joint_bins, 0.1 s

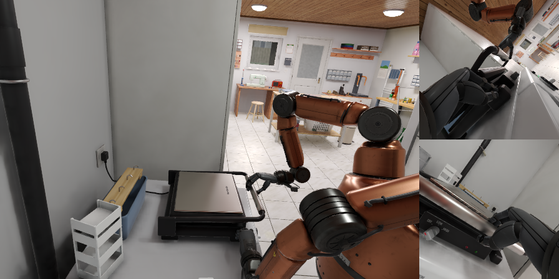R joints 43 69 -20 123 -51 -96 -2, 362 -329 100, 62 18 -76, 79 -14 60, 19, tips 13 23 104, 18 56 107, 3 54 106, -10 57 104. L joints 6 103 -3 69 -91 -74 7, 421 -123 38, 8 -80 -59, -7 59 -81, 0, tips 12 -34 104, 18 -42 105, 3 -40 105, -10 -38 102. Torso joints 321. Camera 603 561 630, -5 -94 -33, -100 2 8

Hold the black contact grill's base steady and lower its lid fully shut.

128 128 128 128 128 128 128 153 128 124 128 128 135 128 128 135 128 128 133 128 128 128 128 128 128 128 128 0 128 128 128 128 128 128 128 128 128 128 128 128 128
